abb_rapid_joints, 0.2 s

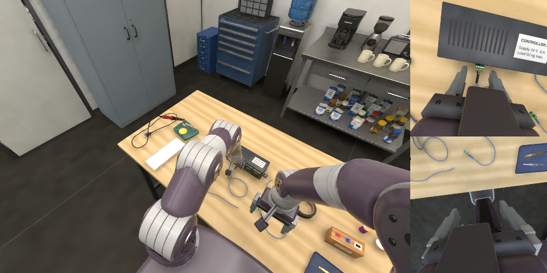R joints -41 13 14 124 0 29 41, 288 8 323, 0 0 -100, 0 -100 0, 94. L joints 8 64 33 59 48 5 -59, 575 248 59, 36 -2 -93, -5 -100 0, 51. Torso joints 912. Camera 8 48 936, 53 40 -75, 60 -80 0
T_ROB_R: MoveAbsJ [-41.1,12.7,13.9,124.4,0.0,29.2,41.1], vmax, fine, tool0;
T_ROB_R: g_MoveTo 94.0;
T_ROB_L: MoveAbsJ [8.1,63.9,32.8,59.3,48.5,5.0,-58.8], vmax, fine, tool0;
T_ROB_L: g_MoveTo 51.3;
Set_torso [912.4];

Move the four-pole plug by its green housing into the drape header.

T_ROB_R: MoveAbsJ [-41.3,12.5,13.9,124.5,-0.1,29.1,41.3], vmax, fine, tool0;
T_ROB_L: MoveAbsJ [8.7,49.6,44.6,62.0,50.9,5.1,-61.8], vmax, fine, tool0;
